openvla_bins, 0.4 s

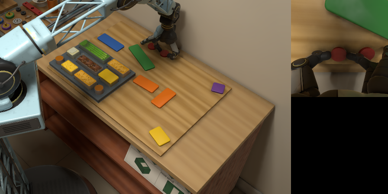R 97 -225 1830, -4 64 77, -73 -54 42, 41, tips 0 -35 157, 30 126 155, 0 29 160, -30 125 156. Base. Camera 1243, 2 -66 -75

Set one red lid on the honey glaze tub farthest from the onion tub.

128 116 114 128 128 128 41 128 128 128 128 128 128 128 128 128 128 128 128 128 128 128
